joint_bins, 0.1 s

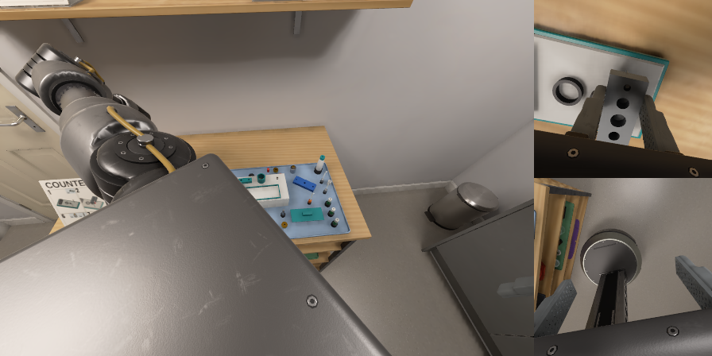R joints 125 33 -105 130 -74 25 -173, 407 -211 393, 0 0 -100, 0 -100 0, 110. L joints 71 101 -135 74 -27 18 -49, 78 778 63, 1 0 -100, 85 -52 0, 37. Torso joints 897. Base. Head 52 54. Camera 95 52 733, 37 46 -81, 78 -62 0

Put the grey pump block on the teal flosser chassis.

129 128 128 128 128 129 128 255 123 124 125 126 137 130 134 63 127 128 128 128 128 128
